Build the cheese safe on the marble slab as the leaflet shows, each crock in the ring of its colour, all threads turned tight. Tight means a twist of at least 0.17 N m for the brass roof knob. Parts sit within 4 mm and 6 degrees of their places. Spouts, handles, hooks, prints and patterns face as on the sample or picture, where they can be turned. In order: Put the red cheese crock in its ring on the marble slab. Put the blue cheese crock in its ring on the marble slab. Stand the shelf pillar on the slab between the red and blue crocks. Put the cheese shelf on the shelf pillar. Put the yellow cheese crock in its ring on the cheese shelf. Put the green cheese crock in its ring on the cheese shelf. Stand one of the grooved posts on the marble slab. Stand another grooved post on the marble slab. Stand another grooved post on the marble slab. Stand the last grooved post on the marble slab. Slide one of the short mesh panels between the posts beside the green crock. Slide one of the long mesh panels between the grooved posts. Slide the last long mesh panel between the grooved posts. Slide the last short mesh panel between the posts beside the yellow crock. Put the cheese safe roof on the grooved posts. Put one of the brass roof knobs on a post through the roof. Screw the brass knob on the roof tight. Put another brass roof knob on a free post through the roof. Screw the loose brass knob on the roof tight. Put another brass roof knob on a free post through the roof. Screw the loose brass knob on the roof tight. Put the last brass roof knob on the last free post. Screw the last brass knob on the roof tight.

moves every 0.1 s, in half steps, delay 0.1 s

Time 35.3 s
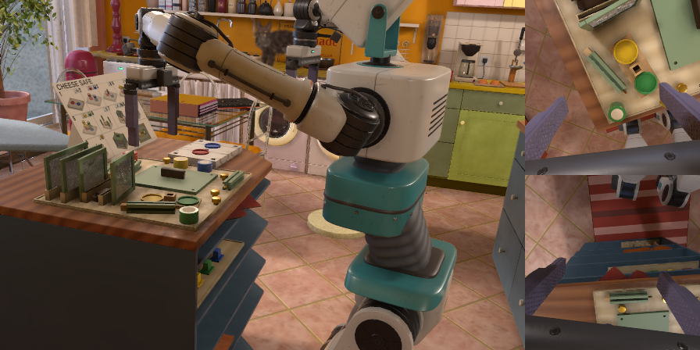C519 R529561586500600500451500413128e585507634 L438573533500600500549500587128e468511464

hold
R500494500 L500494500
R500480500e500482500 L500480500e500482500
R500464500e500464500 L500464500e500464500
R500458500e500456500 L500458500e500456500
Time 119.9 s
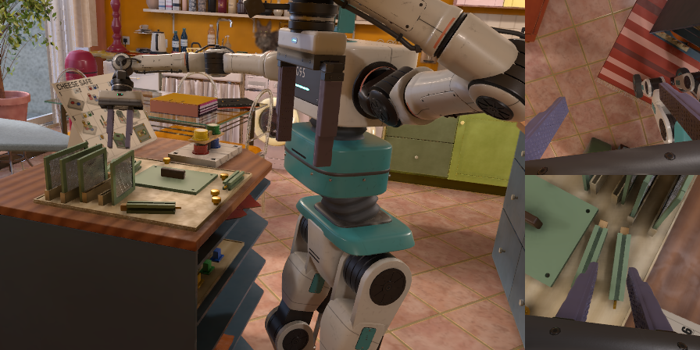C519 R393603607505587451400501492041e464538639 L516547426500600500466500594128e579514404

R494516495499500502500
hold
hold
hold
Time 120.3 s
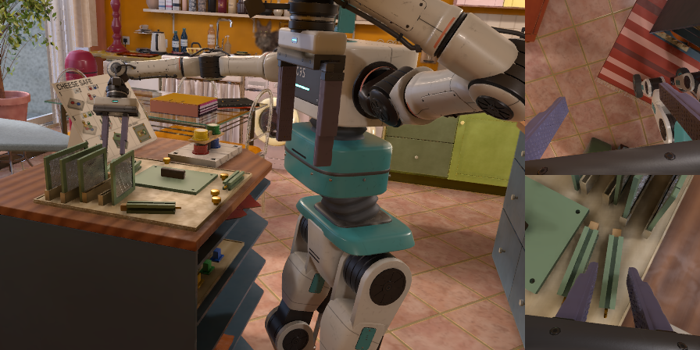C519 R391606606504587450400500492041e463539638 L516547426500600500466500594128e579513404

R500504500
R500510500
R500522500
R500532500
R500536500
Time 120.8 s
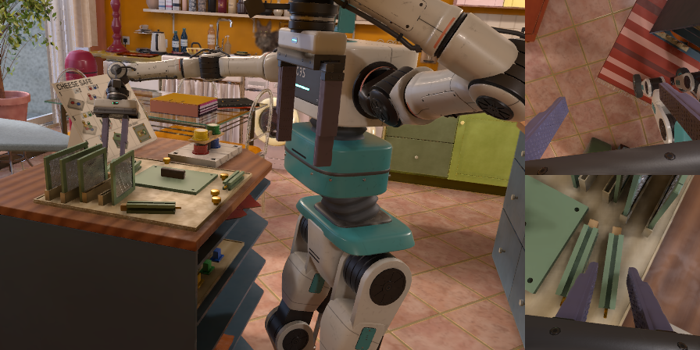C519 R391608606504587450400500492041e463540638 L516547426500600500466500594128e579513404

R500534500
R500526500
R500516500
hold
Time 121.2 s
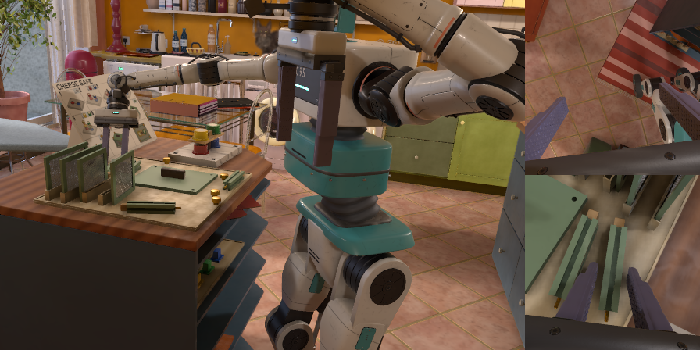C519 R391616606504587450400500492041e463543636 L516547427500600500466500594128e579513404

hold
R500500500500500500474
hold
hold
hold
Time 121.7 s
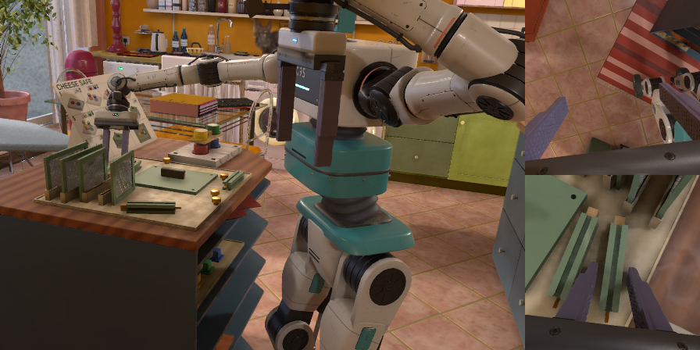C519 R391617606504587450400500492035e462543636 L516547426500600500466500594128e579513404

hold
hold
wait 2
R500488500
R500474500
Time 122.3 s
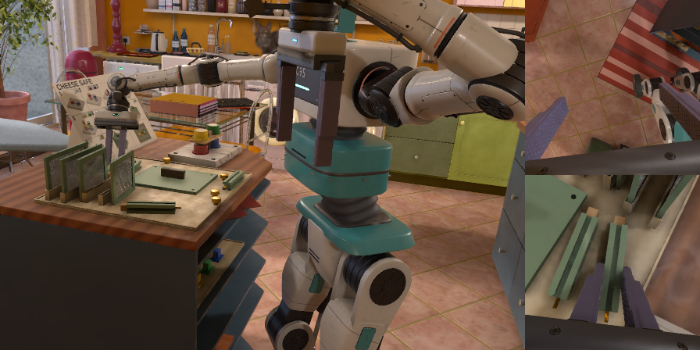C519 R392616606504587450400500492024e463543637 L516547426500600500466500594128e579513404

R502456501500502500500
R503444503498504499500
R507444503498510496500
R513454506498516490500
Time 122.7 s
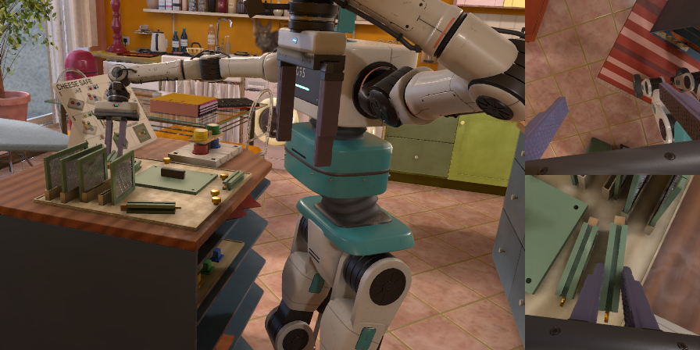C519 R392608606503587450400500494024e464540639 L516547426500600500466500594128e579513404

R522472508497522485500
R528486510497528485500
R530494511497530482500
R530494511497532482500
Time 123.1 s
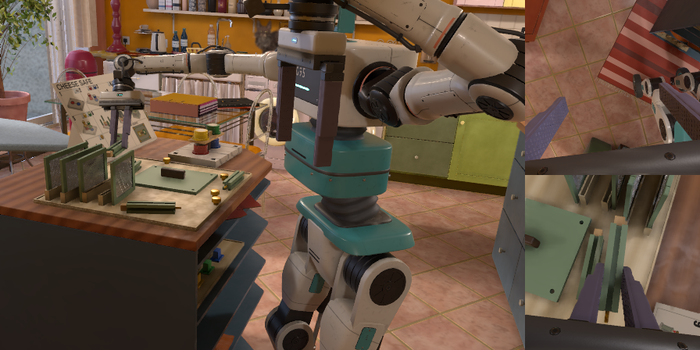C519 R397601608502585448402511514024e471537647 L516547426500600500466500594128e579513404

R528496510497532482500
R530496511497532482500
R530494511497532482500
R528494513495532481500
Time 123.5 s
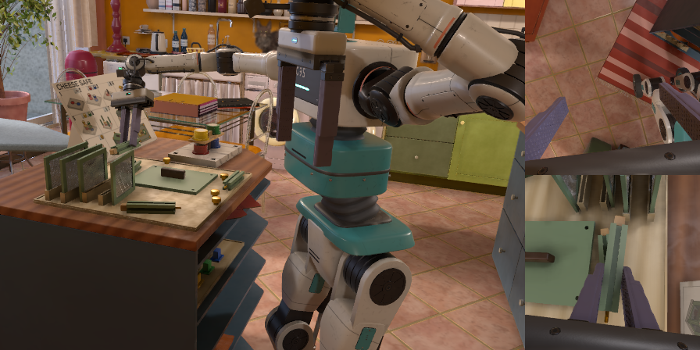C519 R403600610501584446409523534024e476536652 L516547426500600500466500594128e579513404

R528496513495530481500
R530496511495530481500
R528494510495530481500
R528494510495530481500
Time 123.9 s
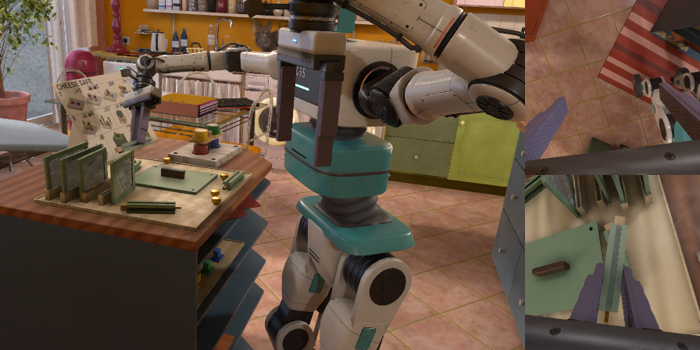C519 R410599613500582443427539556024e485534659 L516547426500600500466500594128e579513404

R528496510495530481500
R528496513494530479500
R530494511494530479500
R528494510496530479500
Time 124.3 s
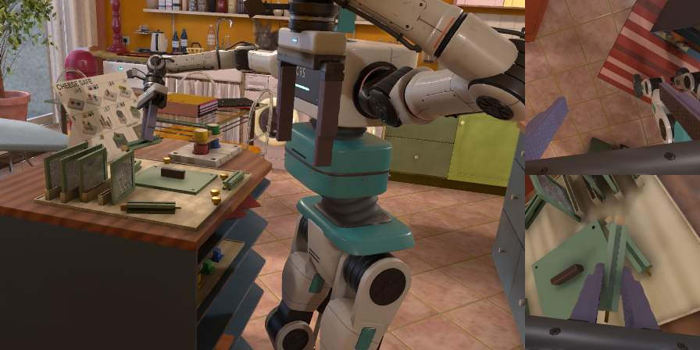C519 R416597615498579439449551569024e493533663 L516547426500600500466500594128e579513404

R528494510496530479500
R527494511494530479500
R527496511494530479500
R528496510492528478500
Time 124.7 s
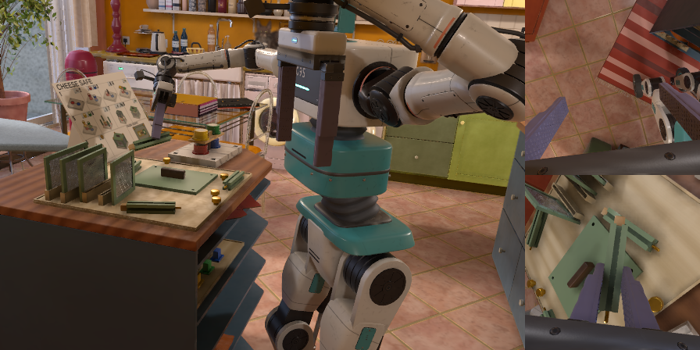C519 R422596617496578438472559576024e498532665 L516547426500600500466500594128e579513404

R528494510492528478500
R527494509492528478500e532498511
R527494511492528478500e532500511
R527494511492528478500
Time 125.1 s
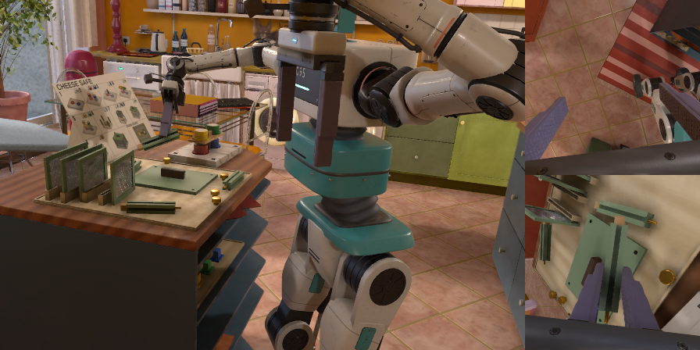C519 R429595620494575434503567575024e507530668 L516547426500600500466500594128e579514404

R527496511494528479500
R527496509492528478500
R525494510492528478500
R527494511492528478500
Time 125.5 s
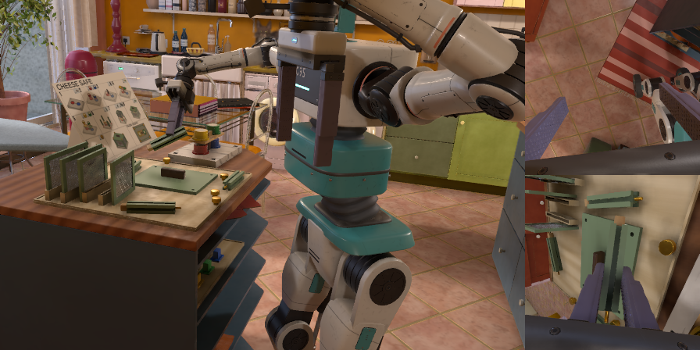C519 R435594622491572431530568567024e514528669 L516547426500600500466500594128e579513404

R527494511490526477500
R527494509490526477500
R527496509490526477500
R527494511490526477500
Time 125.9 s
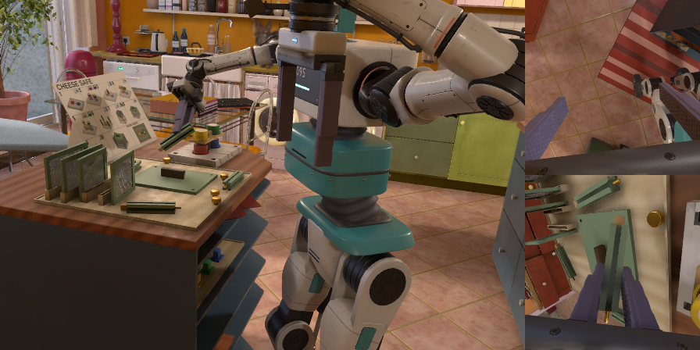C519 R440593624489569428555565553024e521526670 L516547427500600500466500594128e579513404

R527494511488526477500
R525496510488526477500e531494499
R525494510489526476500e531498499
R525494510490526477500e532490498
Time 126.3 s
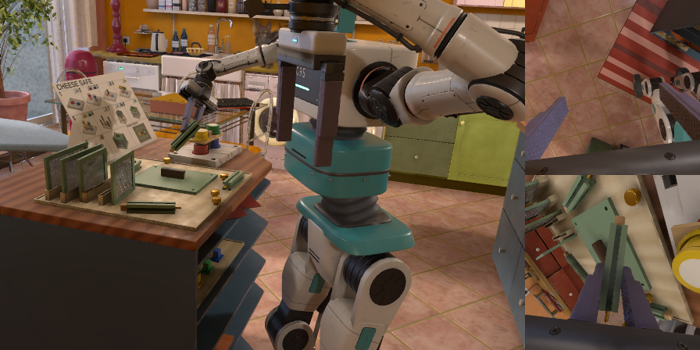C519 R446592627485564425575557534024e528524669 L516547427500600500466500594128e579514404

R527494509490526477500
R525494510488526477500
R525494510486524476500
R525496510486524476500
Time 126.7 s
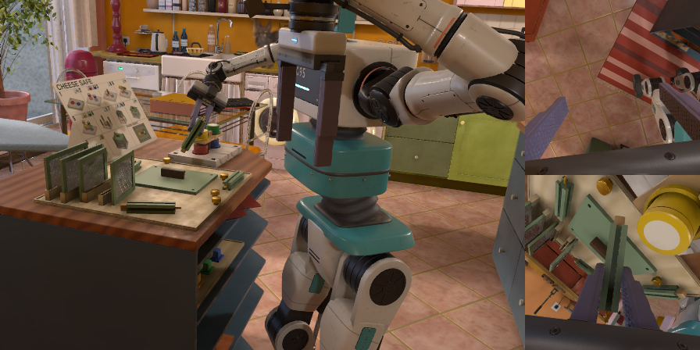C519 R451590629481561423588546515024e533522669 L516547426500600500466500594128e579514404

R525494510486524476500
R525494510486524476500
R525494510485524477500
R525494510485524477500
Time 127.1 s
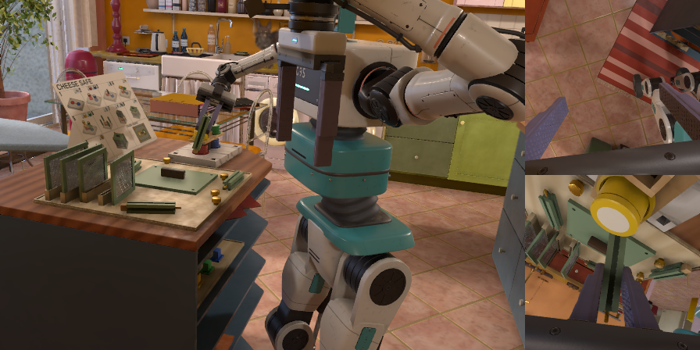C519 R458589631477556420596526491024e539518667 L516547426500600500466500594128e579514404

R525496510486522476500e522494495
R524498509486522476500e521490494
R521504509488520480500e514494496
R517510508491514485500e510498498
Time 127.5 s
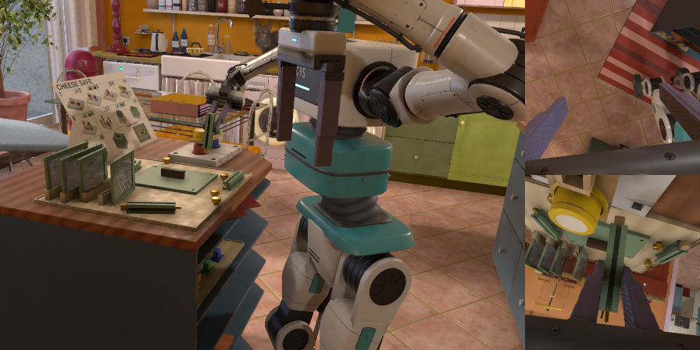C519 R463589633472551419596507471024e544516666 L516547427500600500466500594128e579514404

R509512505495510491500e503500500
R504514501
R502510501498502499500
hold
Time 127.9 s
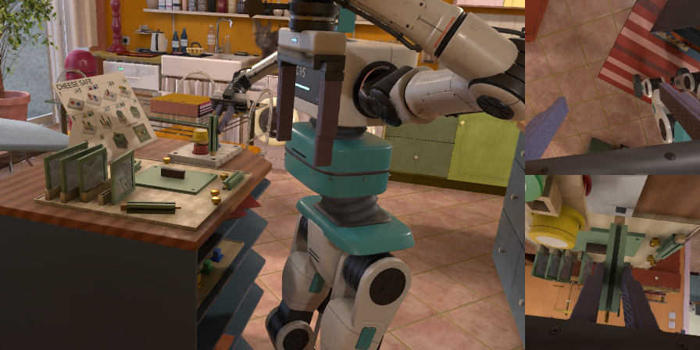C519 R465591634470550419594500465024e544516666 L516547427500600500466500594128e579513404

R500500500
hold
hold
R500502500
R500506500
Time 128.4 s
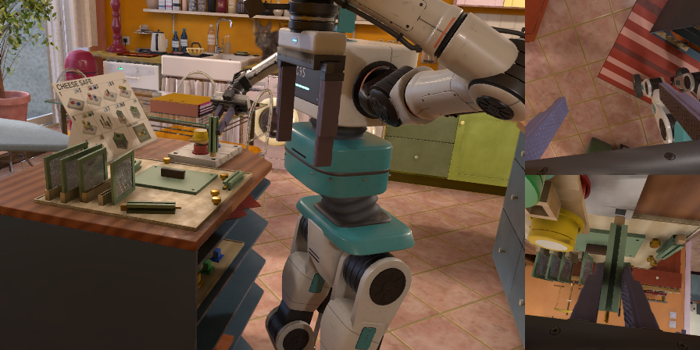C519 R465592634469550419594500465024e544516666 L516547426500600500466500594128e579513404

R500510500
R502514501
R502514501503500500500
R500516500
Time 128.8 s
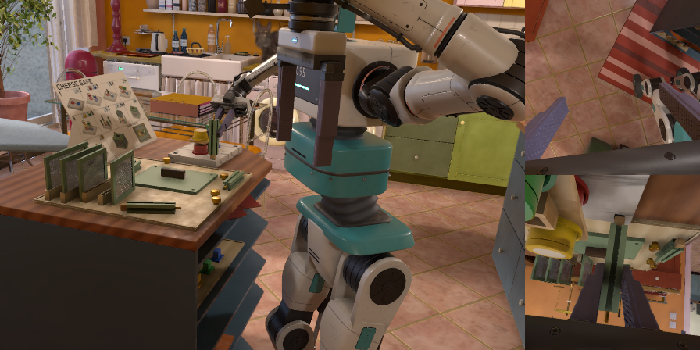C519 R465594634469550419594500465024e543517666 L516547427500600500466500594128e579513404

R500520500
R500522503501500498500
R500520503503500497500
R500518503504500498500
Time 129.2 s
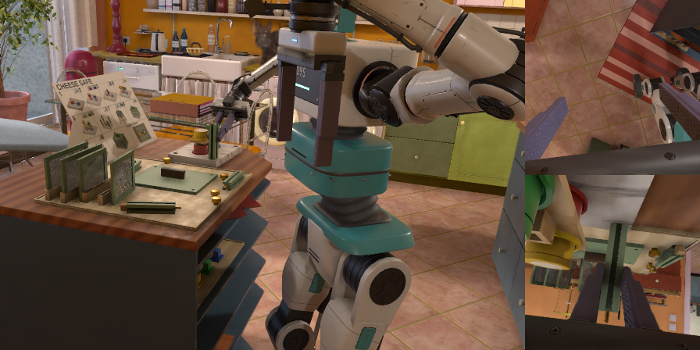C519 R465598634470550419594500465024e541518667 L516547426500600500466500594128e579513404

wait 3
R500514503
R500516503505500497500
R500518503
R500520503507500498500
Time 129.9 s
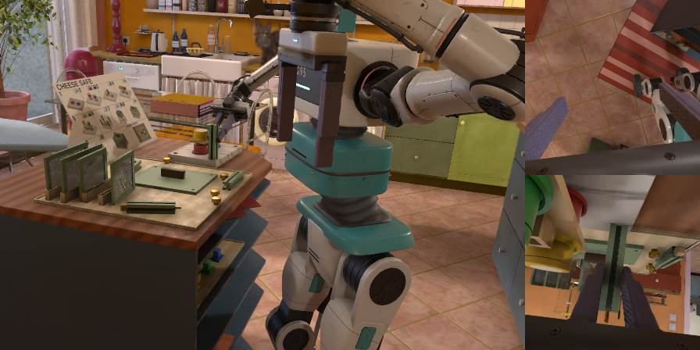C519 R465598635469550419594500465024e541519667 L516547426500600500466500594128e579513404

hold
hold
R502510501504500498500
R500502500500500500513
R500500500
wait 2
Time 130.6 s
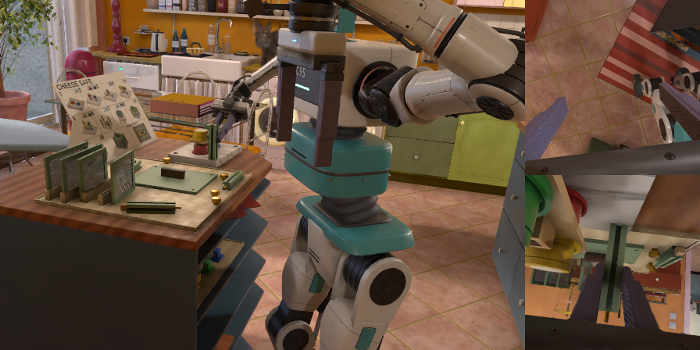C519 R465598635469549419594500465024e541519667 L516547427500600500466500594128e579513404

hold
hold
R502498501
R502492507
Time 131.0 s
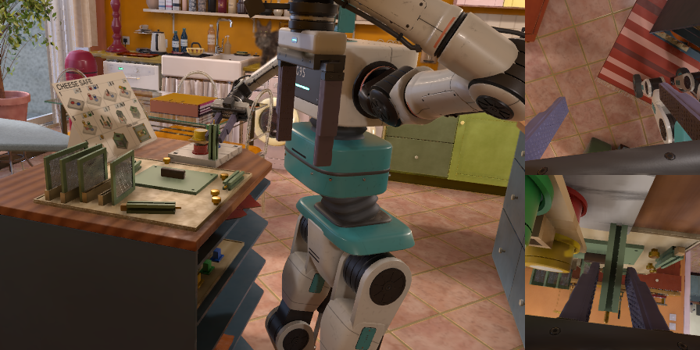C519 R465598635469550419594500465037e541518667 L516546427500600500466500594128e579513404

R506482515
R508462522
R508442525e520480491
R507428516500498500500e522476489
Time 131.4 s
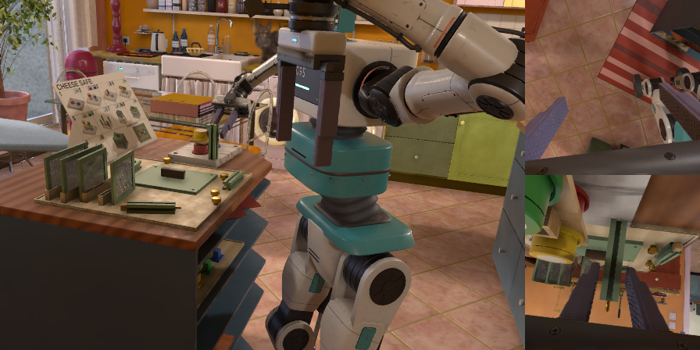C519 R466591638469550419594500465037e544515666 L516546427500600500466500594128e579513404

R506424505500494497504e514472488
R502440488502488494500e495472493
R500464474503482490500e477480500
R499488463506474487500e458490507
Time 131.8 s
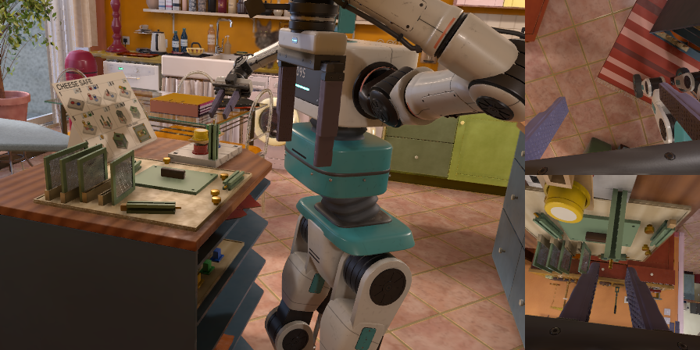C519 R467577638476553418596498471037e544509664 L516547426500600500466500594128e579514404

R501506457507470485500
R501514454507468485500
R500514456508468483500
R501514457507468482500
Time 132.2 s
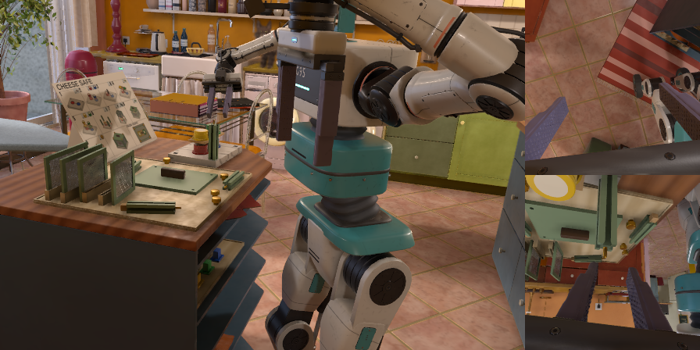C519 R468578628502558419599487493041e531509666 L516547427500600500466500594128e579513404

R501514457508468483500
R500514459508468486500
R500512459510468488500
R499512460513468493500
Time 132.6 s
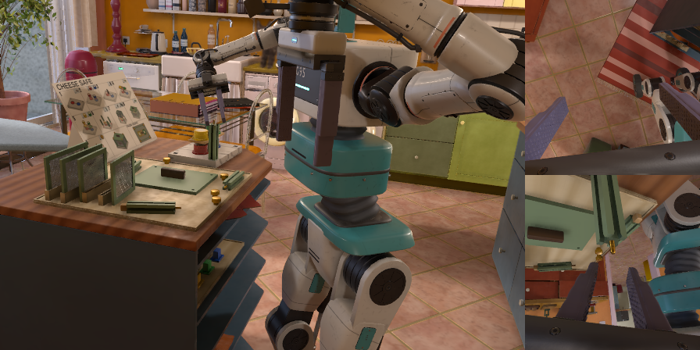C519 R468581619529562427595474517041e517514667 L516547426500600500466500594128e579513404

R496514461517468495500
R496514461515468497500
R496516461517468498500
R495516462517468498500
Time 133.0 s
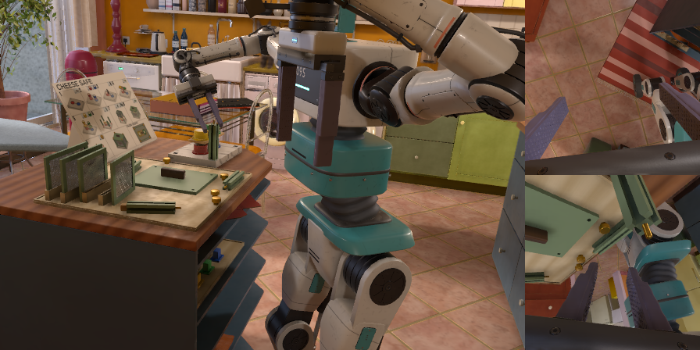C519 R467584610548568445587468536041e504523666 L516547426500600500466500594128e579513404

R495514462516468500500
R493512461517468501500
R493512461517468501500
R492514462516468505500
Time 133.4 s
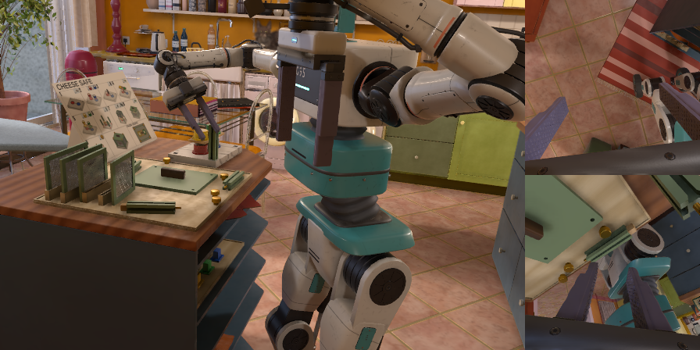C519 R465587602559574468576461552041e488538660 L516547427500600500466500594128e579513404

R492516462517470508500
R489514463516470513500e442530454
R487514462516470515500e447506457
R487514462515470517500e448494456
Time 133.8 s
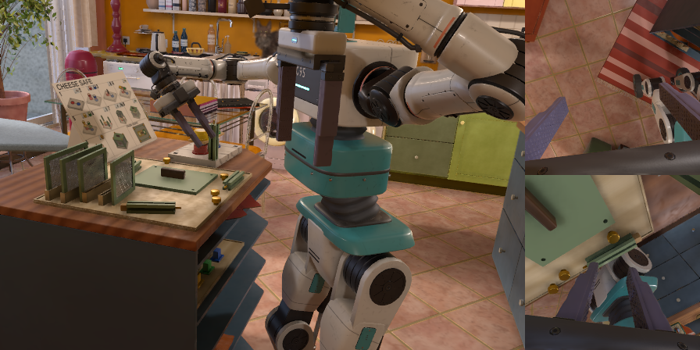C519 R463590593558581492565459564041e475544650 L516547427500600500466500594128e579513404

R486514463515470517500e449492451
R486514463515472517500e450490447
R486514460515472517500e453484447
R484514459512472517500e457480448
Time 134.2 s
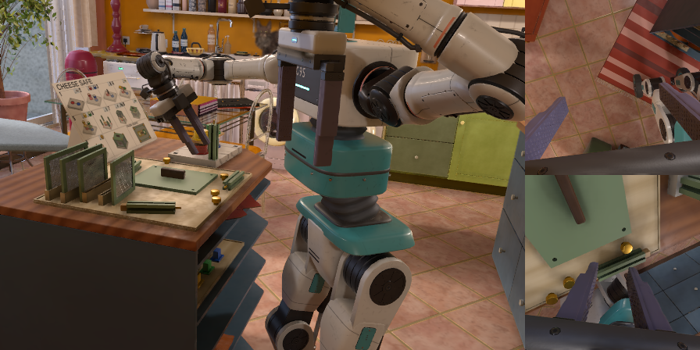C519 R460593585547587515554458573041e464542638 L516547427500600500466500594128e579513404

R481514459509472520500e463476450
R481514459507474523500e470472455
R483514458504476527500e472464452
R483512458504476527500e475460457
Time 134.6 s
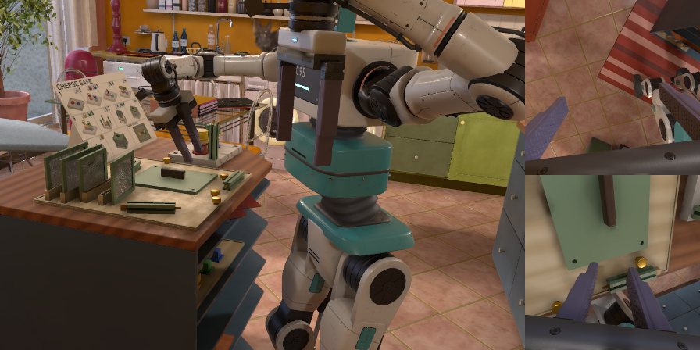C519 R456597576527592530545461580041e456535627 L516546427500600500466500594128e579513404

R481512457501476527500e478458454 Le500502500
R480512455501476527500e481458451
R480510455501474527500e483460448
R481510454500474528500e486470447
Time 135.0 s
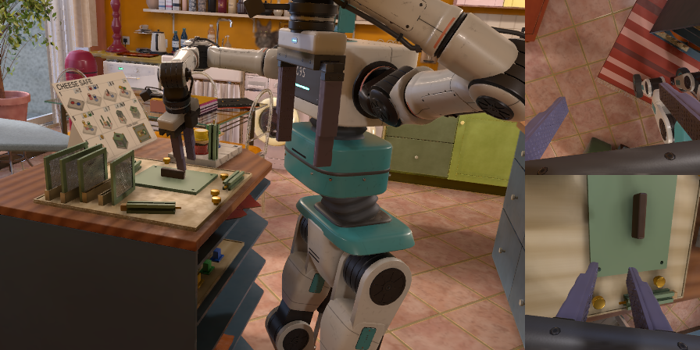C519 R451599566501594535536467587041e451526615 L516546427500600500466500594128e579513404

R482510455500476528500e489484447
R481510454499478527500e489498453
R481510454494478526500e492502465
R482510452489476527500
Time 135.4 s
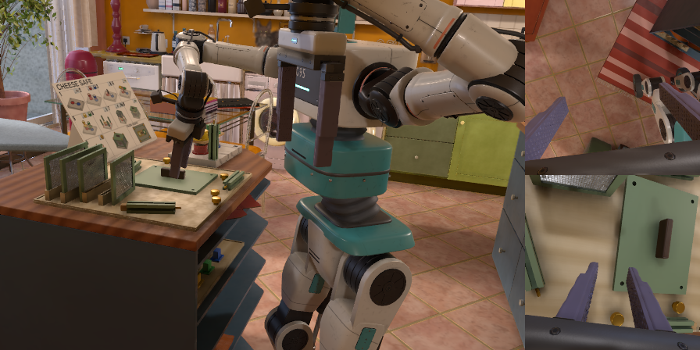C519 R447601556474591533526474593041e449524605 L516546426500600500466500594128e579513404

R482510449489476527500
R482508449487478526500
R483508451487478526500
R485508449486478527500
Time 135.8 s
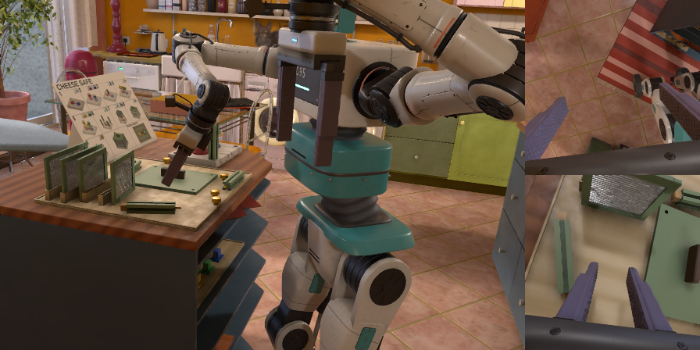C519 R443604545452586518513487598041e448526599 L516547426500600500466500594128e579514404

R485506449486478527500
R484506453488478524500
R486506460491480521500
R491502470492486517500
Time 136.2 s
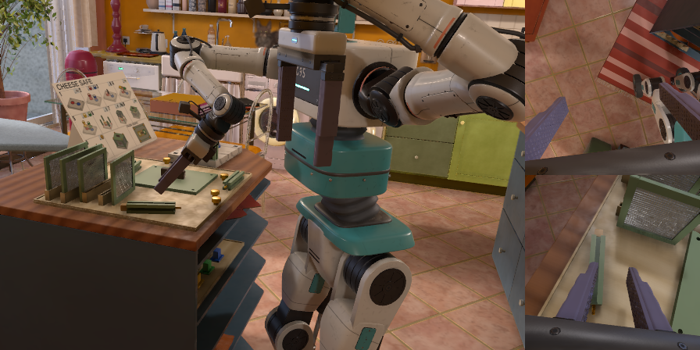C519 R439605534434575501498497600041e448528593 L516547426500600500466500594128e579514404

R495500481494492511500
R499502492
hold
R500500500
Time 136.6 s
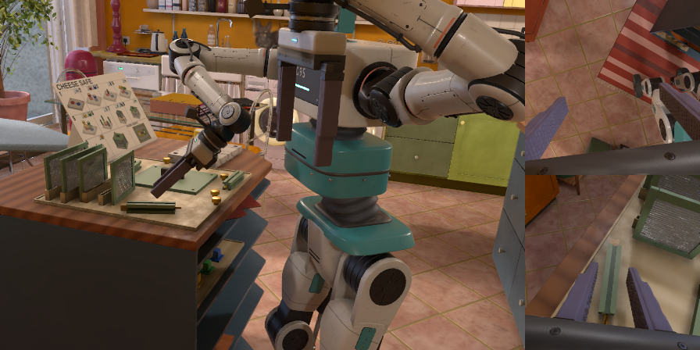C519 R439605530429571495493500600041e448529592 L516547426500600500466500594128e579514404

hold
hold
R499504502e499494502
R497510500
R497520500
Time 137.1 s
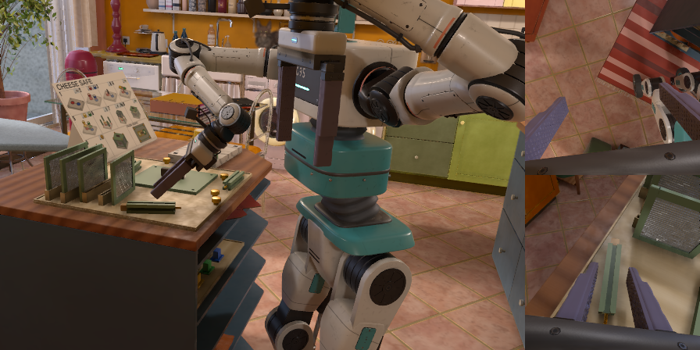C519 R438606530430571495493500600041e448529592 L516547426500600500466500594128e579514404

R499532502
R499538502
R500536500
R501526498
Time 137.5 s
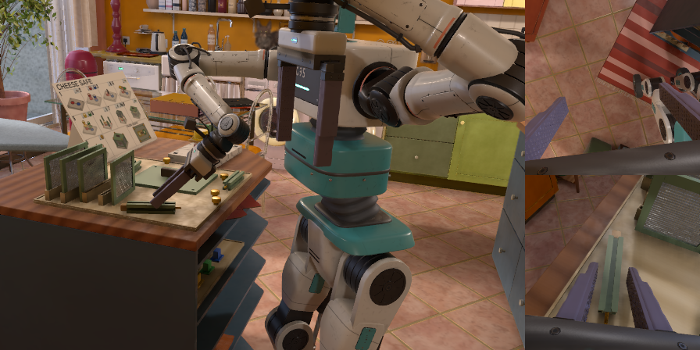C519 R438614531429571495493500600041e448534590 L516547427500600500466500594128e579514404

R501514498
R500506500
hold
hold
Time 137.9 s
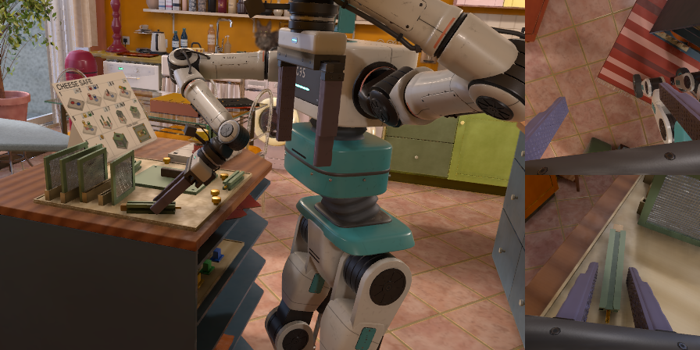C519 R438616530429571495493500600041e448536590 L516547426500600500466500594128e579514404

R500500500500500500474
hold
hold
hold
hold
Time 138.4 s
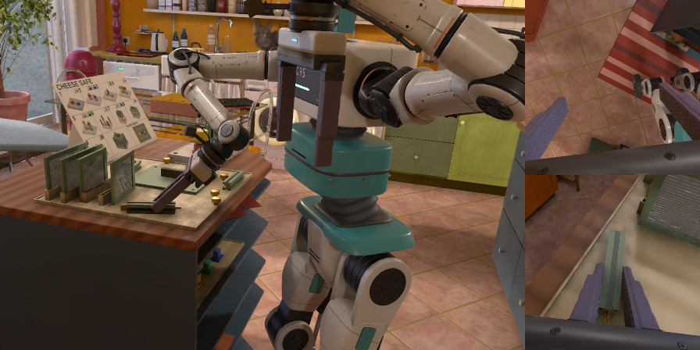C519 R438616530429571495493500600024e448536590 L516547426500600500466500594128e579514404

hold
R500486500
R500468500e498474506
R500442500e500458510
R500422500e500448516
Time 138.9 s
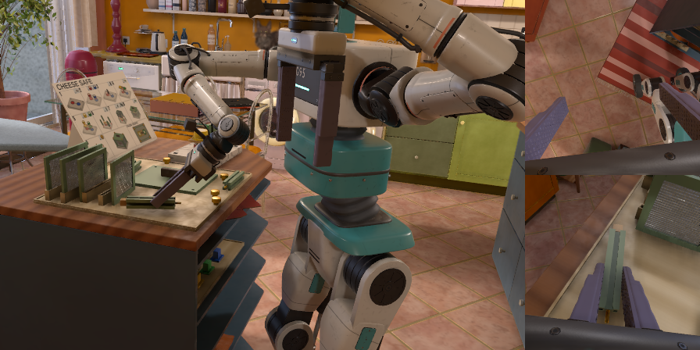C519 R438611531430571495493500600024e448533591 L516547426500600500466500594128e579514404

R499406502e504444521
R499398502e507440523
R495400506501502496500e510440532
R490410512500506490500e513446541
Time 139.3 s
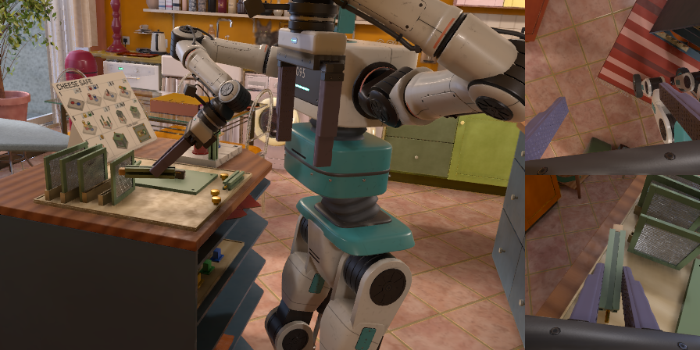C519 R438587531431572495493500600024e449517597 L516546426500600500466500594128e579514404

R478428521498510483500e514460555
R472442529496512476500e517474565
R471452536494516472500
R475460544494518472500
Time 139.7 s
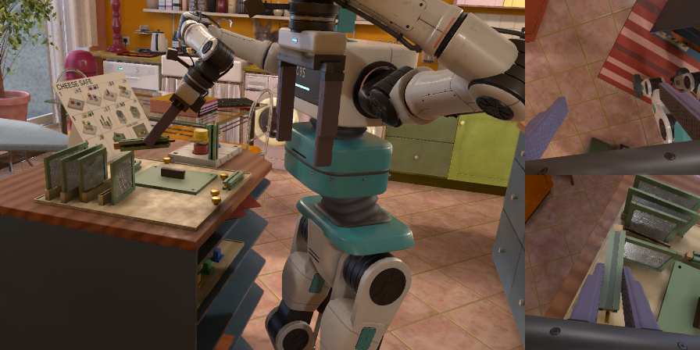C519 R433573537444583499503503600024e453511611 L516547427500600500466500594128e579513404

R486468553493520474500
R497474562490524477500
R509482572487528482500
R517486578485528483500
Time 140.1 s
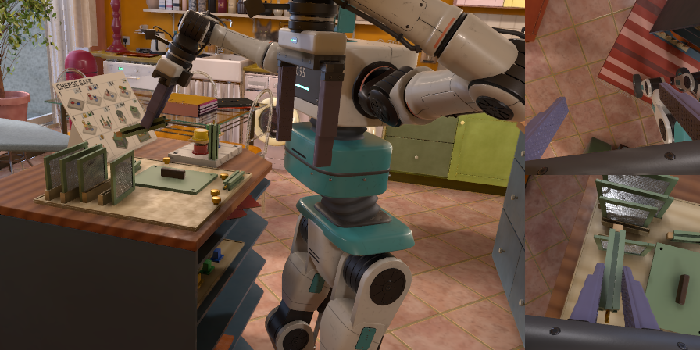C519 R432567551460592500521509597024e458512626 L516547426500600500466500594128e579514404

R520488580485530483500
R522488582487530484500
R524490581486530486500
R527492581484530485500
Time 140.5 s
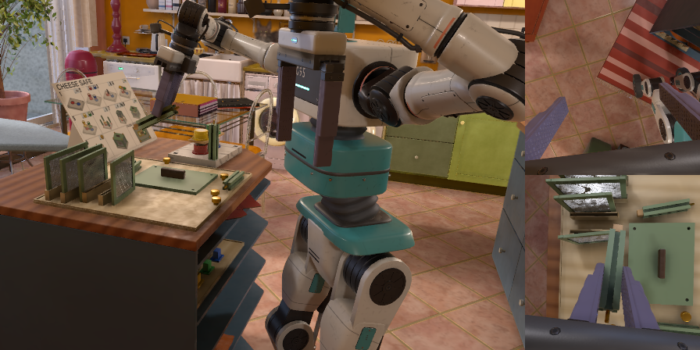C519 R437564569471596496544517588024e469517644 L516547426500600500466500594128e579514404

R530496584483530486500
R530496584483528486500
R532496585483528486500
R532494585483530489500
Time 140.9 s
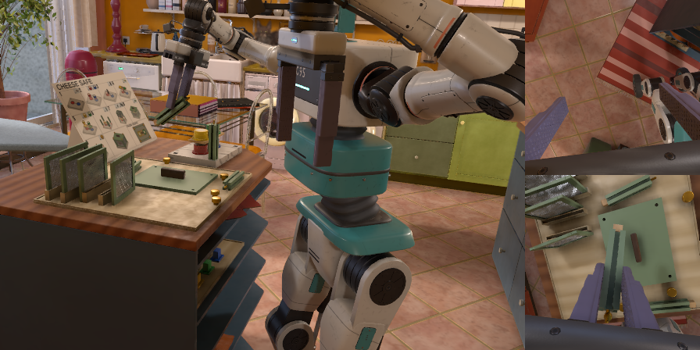C519 R444563588479597488565523573024e487525659 L516547427500600500466500594128e579514404

R533496583483530489500
R533496583482528488500
R532496585482528488500e584552524
R535498584482530488500e580552516
